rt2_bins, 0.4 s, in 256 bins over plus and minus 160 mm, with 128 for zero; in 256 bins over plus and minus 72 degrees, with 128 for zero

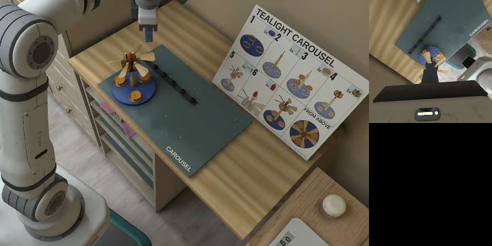R 551 38 255, 0 1 -100, -80 -60 0, 0. Camera 3 -403 938, 46 25 -85, 56 -83 7

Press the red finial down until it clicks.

0 130 126 130 128 128 129 255
